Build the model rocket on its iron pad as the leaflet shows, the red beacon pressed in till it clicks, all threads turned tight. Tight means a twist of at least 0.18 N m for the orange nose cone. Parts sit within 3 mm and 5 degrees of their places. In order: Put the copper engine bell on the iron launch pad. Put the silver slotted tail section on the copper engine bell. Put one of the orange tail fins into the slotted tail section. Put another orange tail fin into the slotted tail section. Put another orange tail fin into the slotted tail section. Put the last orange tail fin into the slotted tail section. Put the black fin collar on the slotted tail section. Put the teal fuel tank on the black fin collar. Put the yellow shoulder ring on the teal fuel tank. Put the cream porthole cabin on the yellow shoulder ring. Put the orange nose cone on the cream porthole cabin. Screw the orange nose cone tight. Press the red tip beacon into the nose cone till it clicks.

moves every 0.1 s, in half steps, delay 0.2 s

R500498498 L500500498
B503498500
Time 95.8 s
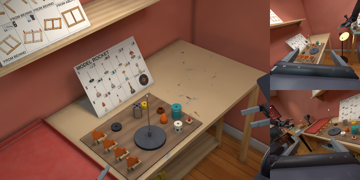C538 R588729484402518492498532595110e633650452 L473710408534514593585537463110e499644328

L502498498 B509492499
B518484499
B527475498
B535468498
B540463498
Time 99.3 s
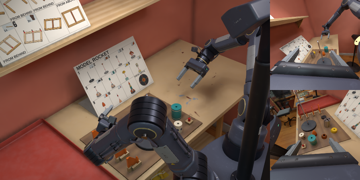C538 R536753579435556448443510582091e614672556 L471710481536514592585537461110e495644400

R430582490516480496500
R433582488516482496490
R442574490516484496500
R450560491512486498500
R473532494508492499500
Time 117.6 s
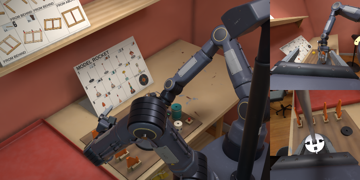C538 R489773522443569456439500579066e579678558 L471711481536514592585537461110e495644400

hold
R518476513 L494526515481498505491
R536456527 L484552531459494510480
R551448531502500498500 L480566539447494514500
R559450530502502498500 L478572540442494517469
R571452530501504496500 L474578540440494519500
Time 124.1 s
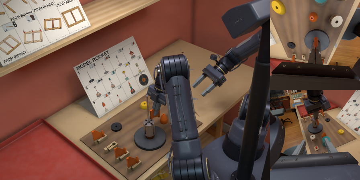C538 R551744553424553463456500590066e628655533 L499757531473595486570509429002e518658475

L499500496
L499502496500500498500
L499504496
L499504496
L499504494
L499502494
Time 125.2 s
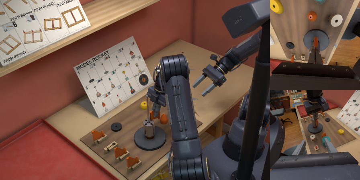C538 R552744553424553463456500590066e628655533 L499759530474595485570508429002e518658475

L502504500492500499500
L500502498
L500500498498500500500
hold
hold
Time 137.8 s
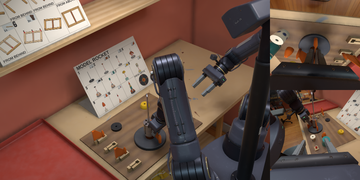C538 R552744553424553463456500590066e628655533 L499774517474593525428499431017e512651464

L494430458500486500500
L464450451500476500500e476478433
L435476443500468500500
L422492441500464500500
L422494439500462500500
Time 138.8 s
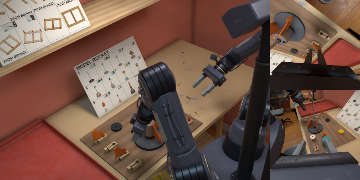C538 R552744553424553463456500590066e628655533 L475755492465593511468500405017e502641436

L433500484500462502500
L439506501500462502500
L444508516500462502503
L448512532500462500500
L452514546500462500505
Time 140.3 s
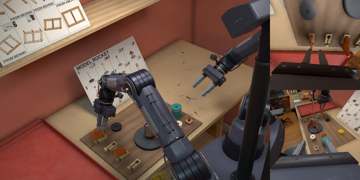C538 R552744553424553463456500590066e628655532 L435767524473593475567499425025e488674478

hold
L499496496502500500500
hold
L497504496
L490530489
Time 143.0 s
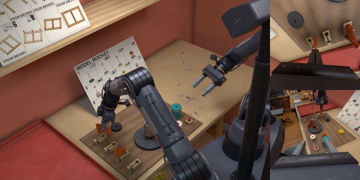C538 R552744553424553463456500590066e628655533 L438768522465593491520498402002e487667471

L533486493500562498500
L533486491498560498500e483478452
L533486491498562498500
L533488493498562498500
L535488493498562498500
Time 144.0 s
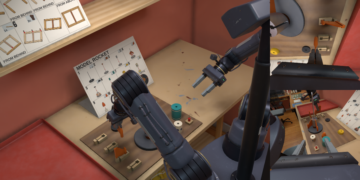C538 R552744553424553463456500590066e628655532 L455763520476594523421495438002e481655447

L537488490498562500500
L537486488498562500500
L537486488498562502500
L539488488498562502500
L539488488500562500500
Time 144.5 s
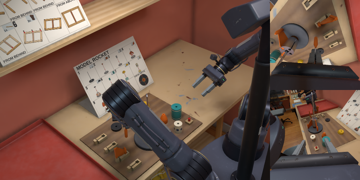C538 R552744553424553463456500590066e628655533 L466759517493595531400494498002e474656436

L539488488500562500500
L541492492498562502500
L544494497498560502500
L544502510500546502500
L541508516500528502500e485520524
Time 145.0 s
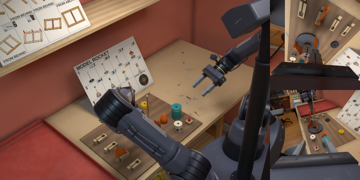C538 R551744553424553463456500590066e628655533 L477756515510595529416492553002e468660431

L526506512500514500500e491514520
Le497506507
L502498498
hold
hold
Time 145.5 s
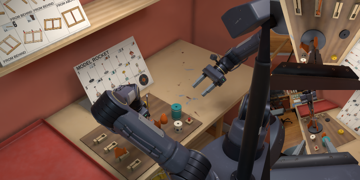C538 R551744553424553463456500590066e628655533 L485757517516595525431492572002e465663434

hold
L500502500502502502500
L500504502
L502506502502502502500
L502506500
L504504497
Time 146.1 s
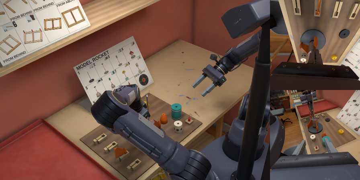C538 R552744553424553463456500590066e628655532 L485758518515595526432491573002e466663435

L504504497
L506504497
L508506497
L504508497497500496500
L500506498499500494500
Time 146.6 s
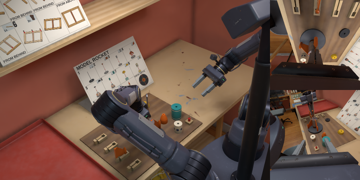C538 R551744553424553463456500590066e628655532 L485758518515595527432490573002e466663435

L495502497501500492500
L498502498501500490500
hold
L500500498
hold
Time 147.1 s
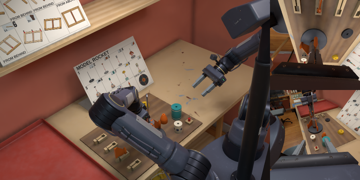C538 R552744553424553463456500590066e628655532 L485760518521594526432494573002e463666435

hold
L498506498499498494500
L498514498501498490500
L499526496501498492500
L501538496499498496500
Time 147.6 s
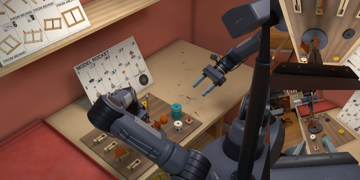C538 R552744553424553463456500590066e628655532 L485761518524594526431497573002e462668435

L502544498
L502546498
L500536498
L500526498
hold
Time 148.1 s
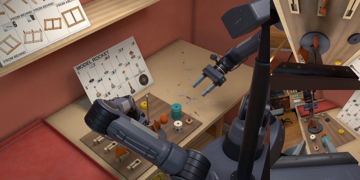C538 R551744553424553463456500590066e628655532 L485772518526593526431500572002e458673438

L502502498
hold
hold
L499500496500500500515
hold
hold
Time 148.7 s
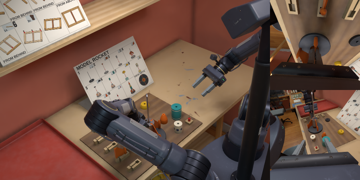C538 R551744553424553463456500590066e628655532 L485774518526593527431499572002e458675439

L502500498
hold
hold
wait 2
L490470489
L481440481500496500500
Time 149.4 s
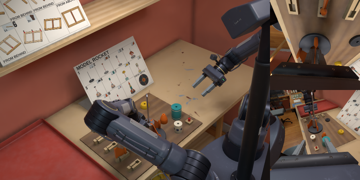C538 R551744553424553463456500590066e628655532 L485774518526593526431499572017e458675439

L476432475498484500500
L474440476498472502500
L473462480496456503500
L473484482494444503500
L475498481494438503500
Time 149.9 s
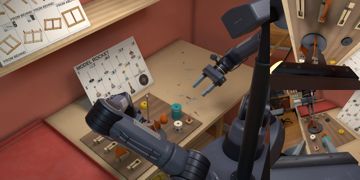C538 R551744553424553463456500590066e628655532 L480761513522593528423499563017e462666430

L477502481494436503500
L477504483494436501500e534470511
L477504483494438501500
L477506483494438499500
L479506481494436499500
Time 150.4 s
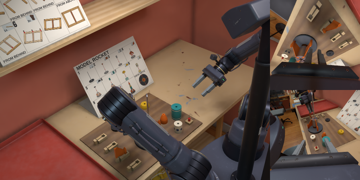C538 R552744553424553463456500590066e628655533 L473760509503595531401500512017e473656430

L481506481494438499500
L483504482496438499500
L481504483496436499500
L484506484496436499500
L485506484498436498500
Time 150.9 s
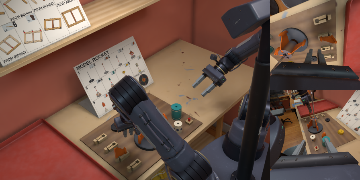C538 R551744553424553463456500590066e628655533 L468762505488597523410500456017e481650436

L487504484500436498503
L488504486500436500500
L488504488500436500500
L490506489500436500500e514504528
L490504489500438502500e512504528
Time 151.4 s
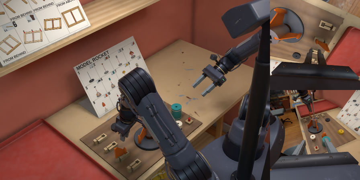C538 R552744553424553463456500590066e628655533 L464764501479597511451500413017e488649443

L492504489500438502500
L495504491501438504503
L497504490499438504500
L497504492499438504500
L497504492499438504500
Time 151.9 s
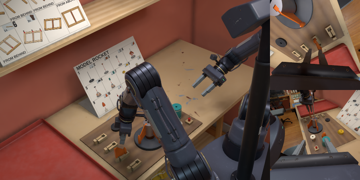C538 R552744553424553463456500590066e628655533 L461765499475597498509500400023e493650451

L499504492499438506503
L501502494497446507500
L501502496497456505500
L500500498498474502500
L499500496
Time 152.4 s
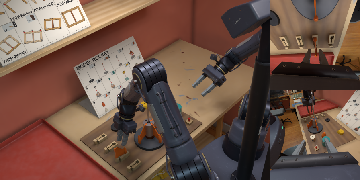C538 R552744553424553463456500590066e628655533 L461766497476595482561500421026e498653460

hold
hold
L493530491
L486558486502502498488
L484558484
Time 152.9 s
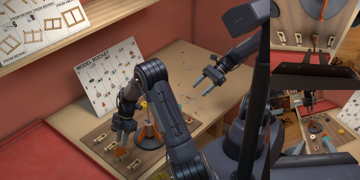C538 R552744553424553463456500590066e628655533 L461767497478595478570500428026e498653462

L488538488
L495520493
hold
hold
hold
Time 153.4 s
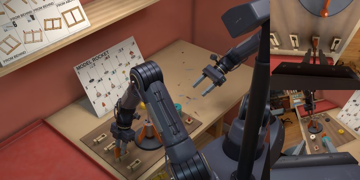C538 R552744553424553463456500590066e628655533 L458778495478595479569500428026e494659468

L502498498500500500482
hold
hold
hold
hold
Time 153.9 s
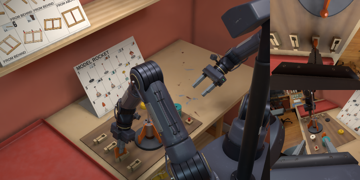C538 R552744553424553463456500590066e628655533 L458778495478595479569500428003e495659468

L500474498500504500500
L502452502500512500500e505474467
L505456509500530500500e503476467
L506474515500550500500e500484476
L507484521500562498500
L507490521500564498500
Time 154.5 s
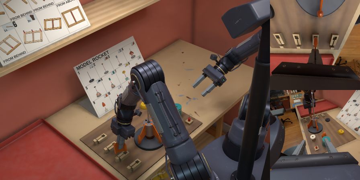C538 R552744553424553463456500590066e628655532 L458772495477595481564500423002e495655463

L507492521500562498500
L509492521500562498500
L509492521500564498500
L509492521500564500500
L509490521500562500500
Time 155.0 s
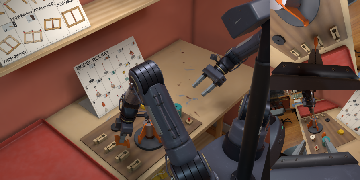C538 R552744553424553463456500590066e628655533 L460768502471596497506498400002e494652457

L511490521498562498500
L511490521498564498500
L511492521500562500500
L511492521500564500500
L513490518500564500500
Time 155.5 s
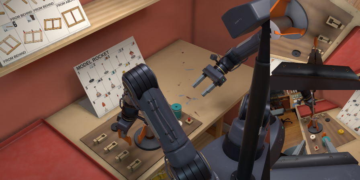C538 R552744553424553463456500590066e628655533 L463766509475596512448497414002e489651450

L513490518500564500500
L513492518498562500500
L513492520498564500500
L515492518498564500500
L513490518500562500500
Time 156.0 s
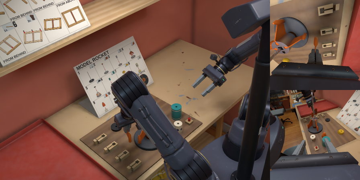C538 R552744553424553463456500590066e628655533 L466764514485596524409496458002e480654444

L513490516500564500500
L513492516500564502500
L515492516500564502500e461534494
L515490518500564502500e461538498
L513490516500564502500
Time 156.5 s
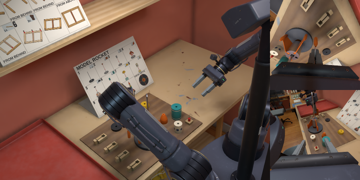C538 R551744553424553463456500590066e628655533 L470762520500596527402495517002e470660440

L512492514500564502500
L514492514500564502500
L514492514500564502500
L512490514500564502500
L512490514500564502500
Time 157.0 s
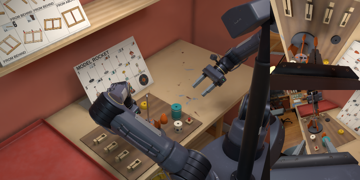C538 R551744553424553463456500590066e628655533 L474760525514597522429494570002e462670441

L513490516500564502500
L512492514500564502500
L512492512502564502500
L512490512502564502500
L510490513502562502500
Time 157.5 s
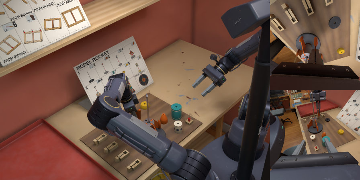C538 R551744553424553463456500590066e628655533 L477758529522597511480494598002e459678448

L512492512502564500500
L512494510502564500500e506528538
L515494508502564502500e508526537
L519496503502560502500
L523502493502550500500
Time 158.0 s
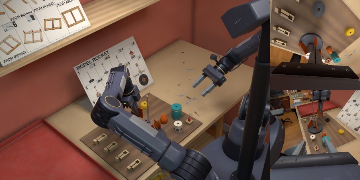C538 R552744553424553463456500590066e628655532 L480756533525597498540492591002e459685457

L524508484500536500500
L518506485500520500500
hold
hold
hold
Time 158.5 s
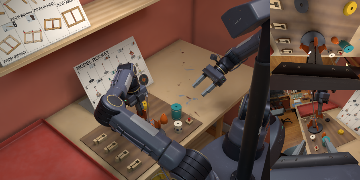C538 R552744553424553463456500590066e628655533 L485757532522597489572492569002e461688461

L500502498502500500500
L500504498
L500504498502500502500
L500504498
L501502496
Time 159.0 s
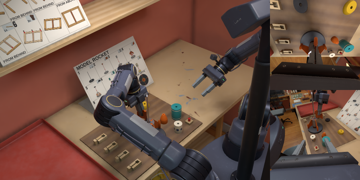C538 R552744553424553463456500590066e628655533 L485757532522597490572491568002e460688461

L501504492
L501504490
L501506490
L499504496498500500500
L500502500494500499500
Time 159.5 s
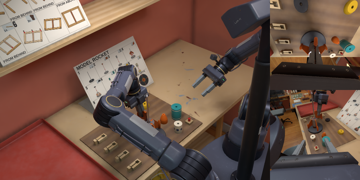C538 R552744553424553463456500590066e628655533 L485758531521597490572491568002e460688460

L500504502490500499500
L500504500490500501500
hold
hold
hold
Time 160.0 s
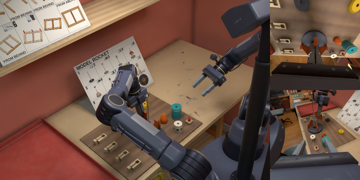C538 R552744553424553463456500590066e628655533 L485759531521596484572496569002e462689464

hold
L502506500496500499500
L502514500490500498500
L500526500
L500538500496500501500
L500544498
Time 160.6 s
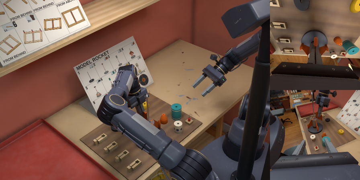C538 R552744553424553463456500590066e628655533 L485761531522596480572498569002e463691466

L500544498
L499536496
L500524498
L500512498
hold
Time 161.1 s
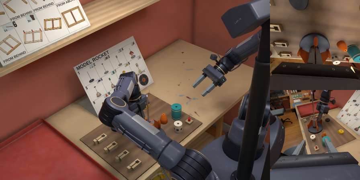C538 R552744553424553463456500590066e628655533 L485772532522595478572499569002e462697469

hold
L499500496500500500515
hold
hold
hold
hold
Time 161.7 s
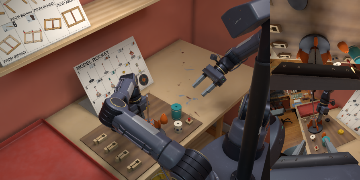C538 R552744553424553463456500590066e628655533 L485773532522595478572499569006e462697469

hold
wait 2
R468508501502496498500 L495468505
R436518505503494495500 L485438510e506486501
R416522508503492493500 L481424505502494500500
R408524508505490491500 L476426491502488502500
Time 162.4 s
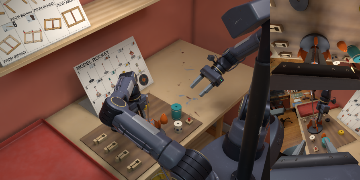C538 R547746553425554462454500589066e628656534 L484769532522595479572499569017e463696469

R404526506505490491500 L474446463505480503500
R402526508505492491500 L476470437505470505500
R404528506507492493500 L476486423505466507500
R408528504507492493500 L478490422505466507500
R407530502505492495500 L480490422503466508500
